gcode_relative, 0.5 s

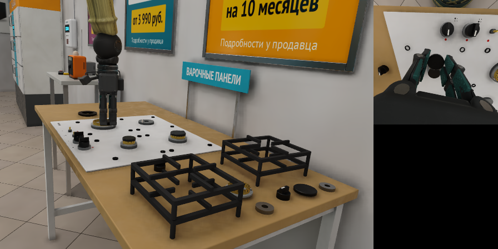R 534 -262 112, 0 -2 -100, 43 90 -1, 35. Base. Camera 69 -1113 344, 68 70 -24, 73 -68 7

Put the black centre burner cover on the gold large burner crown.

G91 G1 X50.0 Y105.9 Z-13.7 A0.4 B0.1 C0.0 S25.6
